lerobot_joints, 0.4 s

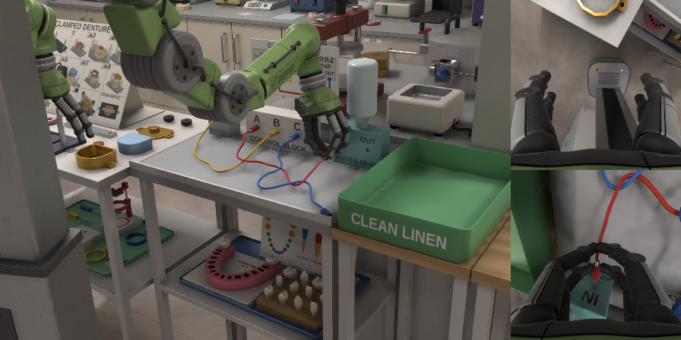R joints 22 20 22 61 112 133 32, 507 -452 908, -16 -27 -95, 27 91 -31, 0, tips 18 -3 145, 18 7 146, -18 12 145, -18 -10 144. L joints -10 -45 75 88 106 164 -154, 360 147 987, 0 0 -100, 0 -100 0, 126, tips 18 74 147, 18 -74 147, -18 -74 147, -18 74 147. Torso joints 787. Base. Camera -804 -604 1459, 88 22 -41, 22 -97 -5
{"right_j1.pos": 21.8, "right_j2.pos": 19.9, "right_j3.pos": 22.0, "right_j4.pos": 60.9, "right_j5.pos": 112.3, "right_j6.pos": 132.8, "right_j7.pos": 32.1, "right_grip.pos": 0, "right_thumb_x.pos": 18.0, "right_thumb_y.pos": -2.5, "right_thumb_z.pos": 145.4, "right_index_x.pos": 18.4, "right_index_y.pos": 7.1, "right_index_z.pos": 145.6, "right_middle_x.pos": -18.4, "right_middle_y.pos": 11.7, "right_middle_z.pos": 145.5, "right_ring_x.pos": -18.4, "right_ring_y.pos": -9.7, "right_ring_z.pos": 144.4, "left_j1.pos": -10.2, "left_j2.pos": -45.1, "left_j3.pos": 75.1, "left_j4.pos": 88.1, "left_j5.pos": 105.9, "left_j6.pos": 163.8, "left_j7.pos": -153.9, "left_grip.pos": 100, "left_thumb_x.pos": 18.4, "left_thumb_y.pos": 74.0, "left_thumb_z.pos": 146.6, "left_index_x.pos": 18.4, "left_index_y.pos": -74.1, "left_index_z.pos": 146.5, "left_middle_x.pos": -18.4, "left_middle_y.pos": -74.1, "left_middle_z.pos": 146.5, "left_ring_x.pos": -18.4, "left_ring_y.pos": 74.1, "left_ring_z.pos": 146.5, "t1.pos": 787.5, "forward.pos": 0.0, "left.pos": 0.0, "turn_left.pos": 0.0}

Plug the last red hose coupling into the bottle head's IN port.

{"right_j1.pos": 21.6, "right_j2.pos": 25.6, "right_j3.pos": 18.0, "right_j4.pos": 57.4, "right_j5.pos": 114.8, "right_j6.pos": 129.4, "right_j7.pos": 39.5, "right_grip.pos": 0, "right_thumb_x.pos": 18.0, "right_thumb_y.pos": 39.5, "right_thumb_z.pos": 107.3, "right_index_x.pos": 18.4, "right_index_y.pos": -46.4, "right_index_z.pos": 85.7, "right_middle_x.pos": -18.4, "right_middle_y.pos": -43.5, "right_middle_z.pos": 88.9, "right_ring_x.pos": -18.4, "right_ring_y.pos": 42.1, "right_ring_z.pos": 91.9, "left_j1.pos": -10.2, "left_j2.pos": -44.8, "left_j3.pos": 75.1, "left_j4.pos": 87.7, "left_j5.pos": 105.9, "left_j6.pos": 163.8, "left_j7.pos": -153.9, "left_grip.pos": 100, "left_thumb_x.pos": 18.4, "left_thumb_y.pos": 74.0, "left_thumb_z.pos": 146.6, "left_index_x.pos": 18.4, "left_index_y.pos": -74.1, "left_index_z.pos": 146.5, "left_middle_x.pos": -18.4, "left_middle_y.pos": -74.1, "left_middle_z.pos": 146.5, "left_ring_x.pos": -18.4, "left_ring_y.pos": 74.1, "left_ring_z.pos": 146.5, "t1.pos": 787.5, "forward.pos": -0.2, "left.pos": 0.1, "turn_left.pos": 0.0}
